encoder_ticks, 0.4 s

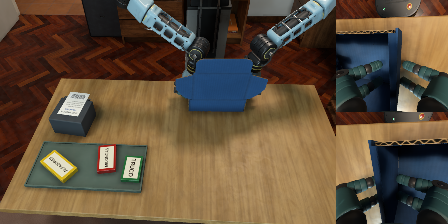R joints 84 23 -117 90 82 -66 -17, 449 -102 12, -1 -10 -100, 3 99 -10, 16, tips 19 -18 108, 19 15 107, -19 15 106, -19 -17 107. L joints 83 33 -114 95 88 -52 -30, 450 83 27, -1 -23 -97, 2 97 -23, 35, tips 19 27 114, 19 -24 113, -19 -24 114, -19 24 113. Torso joints 715. Base. Camera 1279 -147 802, -69 -4 -73, -3 100 -2
3007,2305,714,3067,2984,1297,1850,16,19,-18,108,19,15,107,-19,15,106,-19,-17,107,2993,2429,756,3132,3049,1457,1707,35,19,27,114,19,-24,113,-19,-24,114,-19,24,113,715,0,0,2048

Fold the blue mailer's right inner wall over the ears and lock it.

3007,2304,714,3066,2984,1296,1850,16,19,-18,107,19,15,106,-19,15,107,-19,-16,106,2987,2421,747,3120,3036,1453,1722,34,19,25,110,19,-25,109,-19,-25,110,-19,25,109,715,0,0,2048
